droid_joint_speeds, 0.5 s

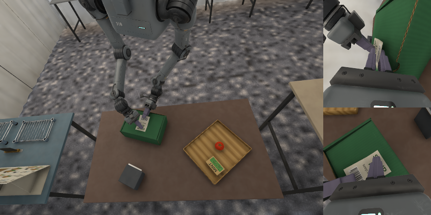R joints -5 -8 -10 71 -36 -45 143, 369 51 122, 17 58 -79, 97 -24 3, 0. L joints -26 -9 -29 62 30 34 97, 290 35 123, 96 -4 -29, -29 -5 -95, 13. Torso joints 750. Base. Camera 656 518 1107, -41 -34 -84, -44 89 -14

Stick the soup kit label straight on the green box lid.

[-0.20, 0.05, -0.05, 0.28, -0.03, -0.04, 0.08, 0.72, -0.29, 0.10, -0.14, 0.26, 0.13, 0.05, 0.02, 0.86, 0.000, 0.000, 0.000, 0.000]
